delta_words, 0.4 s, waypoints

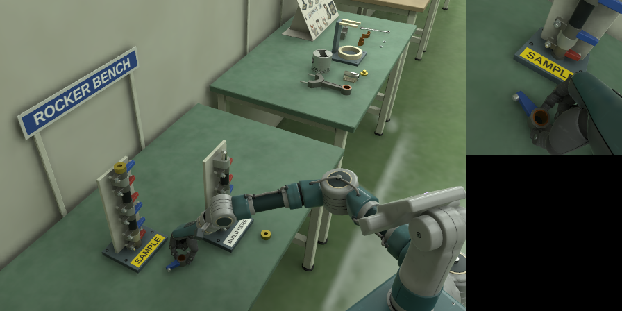R -155 1067 840, -12 96 -24, -91 0 42, 13, tips 15 27 124, 15 66 125, 7 44 69, -10 40 61, -21 40 55. Base. Camera 1825, 0 63 78, 100 0 0

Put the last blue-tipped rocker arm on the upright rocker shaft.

R up 6 near 1 close 13t501517495i502485495m500500497r500500496l500500498 B500500500
